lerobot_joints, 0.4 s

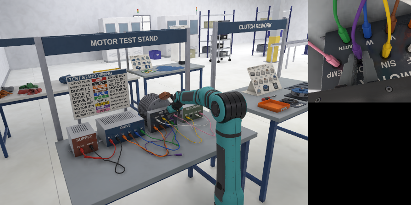R joints 16 1 107 17 37 -27, 765 -163 107, 60 1 -80, -1 100 0, 12. Base. Camera -438 643 735, 82 -46 -33, -51 -86 -5
{"j1.pos": 16.1, "j2.pos": 0.9, "j3.pos": 107.0, "j4.pos": 16.7, "j5.pos": 37.4, "j6.pos": -27.1, "grip.pos": 11, "forward.pos": 0.0, "left.pos": 0.0, "turn_left.pos": 0.0}

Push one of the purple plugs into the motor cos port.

{"j1.pos": 15.8, "j2.pos": 1.6, "j3.pos": 106.5, "j4.pos": 16.6, "j5.pos": 36.6, "j6.pos": -26.9, "grip.pos": 8, "forward.pos": 0.0, "left.pos": 0.0, "turn_left.pos": 0.0}
